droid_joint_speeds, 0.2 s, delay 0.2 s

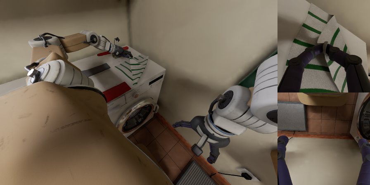R joints 111 -12 -90 97 -84 17 110, 283 14 46, 0 0 -100, 0 100 0, 126, tips 0 -74 146, 0 74 147. L joints 118 99 -119 79 -35 22 -159, 444 646 57, 81 -14 -57, 23 -81 54, 0, tips 0 7 147, 0 -7 148. Torso joints 412. Camera 76 66 427, 40 51 -76, 79 -61 0

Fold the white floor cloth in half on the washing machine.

[0.00, 0.00, 0.00, 0.00, 0.00, 0.00, 0.00, 0.00, 0.000, 0.000, 0.000, 0.000, 0.000, 0.000, 0.00, 0.00, 0.00, 0.00, 0.00, 0.00, 0.00, 1.00, 0.000, 0.000, 0.000, 0.000, 0.000, 0.000, 0.000]
